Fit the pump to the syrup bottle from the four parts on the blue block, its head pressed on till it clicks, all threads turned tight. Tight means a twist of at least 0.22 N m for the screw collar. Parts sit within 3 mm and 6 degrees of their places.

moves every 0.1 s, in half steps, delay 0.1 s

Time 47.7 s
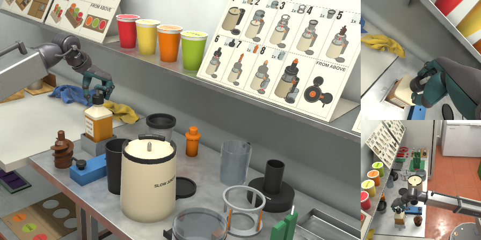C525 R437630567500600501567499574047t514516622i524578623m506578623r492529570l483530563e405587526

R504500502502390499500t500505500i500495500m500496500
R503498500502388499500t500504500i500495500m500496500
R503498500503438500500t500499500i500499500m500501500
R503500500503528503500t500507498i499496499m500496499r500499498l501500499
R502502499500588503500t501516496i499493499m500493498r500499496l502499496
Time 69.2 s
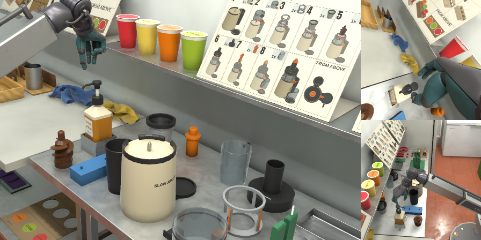C525 R432597562500600500515500599046t515517622i523578623m506578623r491531578l482532569e415558519

hold
Rl500500501
hold
hold
hold
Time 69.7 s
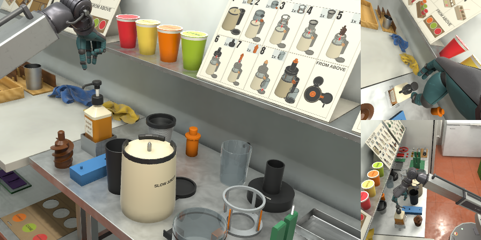C525 R432598562500600500515500599046t515517622i523578623m506578623r491532579l482532570e415558519

hold
hold
hold
hold
hold
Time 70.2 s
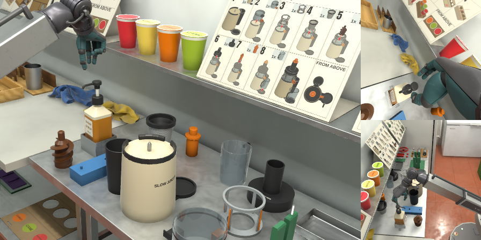C525 R432598562500600500515500599046t515517622i523578623m506578623r491532579l482532570e415558519

done
